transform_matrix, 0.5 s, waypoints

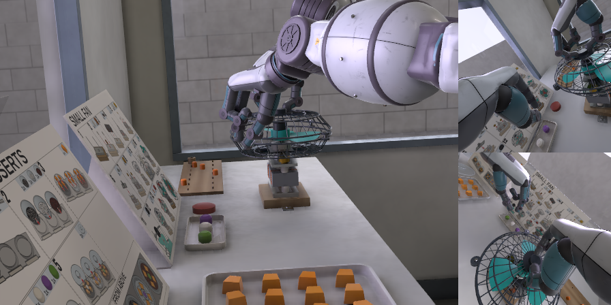R 670 -81 196, 0 1 -100, 87 49 1, 10, tips 24 35 134, 26 76 136, 9 56 79. L 741 114 182, 25 -24 -94, -67 66 -35, 0, tips 21 -44 153, 24 -72 155, 8 -54 93. Base. Camera 707 1263 386, 5 -98 -20, -100 -4 -5
right matrix: -0.490 0.872 0.003 0.670 0.872 0.490 0.010 -0.081 0.007 0.008 -1.000 0.196; gripper: 0.010; thumb: 0.024 0.035 0.134; index: 0.026 0.076 0.136; middle: 0.009 0.056 0.079
left matrix: -0.701 -0.667 0.251 0.741 -0.713 0.658 -0.242 0.114 -0.004 -0.349 -0.937 0.182; gripper: 0.000; thumb: 0.021 -0.044 0.153; index: 0.024 -0.072 0.155; middle: 0.008 -0.054 0.093
base: 0.000 0.000 0.000

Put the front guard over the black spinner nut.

right matrix: -0.491 0.871 0.003 0.670 0.871 0.491 0.010 -0.081 0.007 0.007 -1.000 0.188; gripper: 0.000; thumb: 0.024 0.036 0.133; index: 0.027 0.075 0.135; middle: 0.009 0.056 0.078
